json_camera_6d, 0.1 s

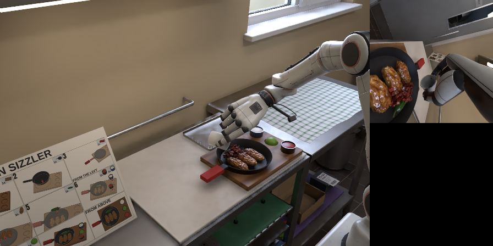R 141 61 1248, -63 57 53, -47 26 -84, 30, tips 22 32 176, 22 102 178, 9 64 89, -15 61 80, -31 60 72. Base. Camera 798, 0 -87 -50
{"arm": {"position": [0.141, 0.061, 1.248], "rotation": [0.619, 0.779, -0.105, -0.470, 0.259, -0.844], "gripper": 0.030, "thumb": [0.022, 0.032, 0.176], "index": [0.022, 0.102, 0.178], "middle": [0.009, 0.064, 0.089], "ring": [-0.015, 0.061, 0.080], "little": [-0.031, 0.060, 0.072]}, "base": [0.000, 0.000, 0.000]}

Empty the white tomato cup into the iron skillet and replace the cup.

{"arm": {"position": [0.140, 0.059, 1.247], "rotation": [0.629, 0.734, -0.254, -0.538, 0.175, -0.825], "gripper": 0.015, "thumb": [0.024, 0.062, 0.168], "index": [0.025, 0.073, 0.170], "middle": [0.009, 0.064, 0.089], "ring": [-0.015, 0.062, 0.079], "little": [-0.030, 0.059, 0.072]}, "base": [0.000, 0.000, 0.000]}
